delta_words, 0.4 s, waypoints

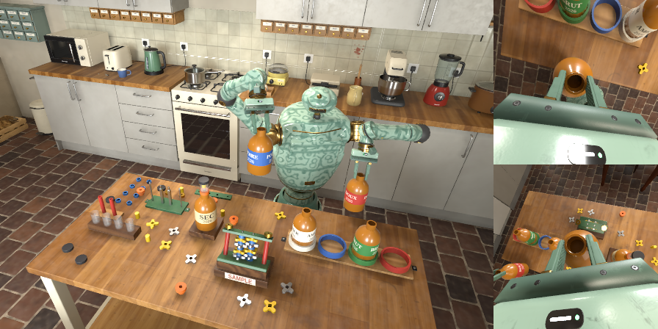R 68 581 1140, 11 74 -66, -98 -2 -18, 38. L 536 859 1240, -8 93 -36, -97 0 24, 37. Base. Camera 1106, 1 54 84, 100 -2 0

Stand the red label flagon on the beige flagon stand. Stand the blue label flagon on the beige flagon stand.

R up 4 away 3 tipaway 0 close 37 L up 5 away 2 tipaway 0 close 10 B532623448
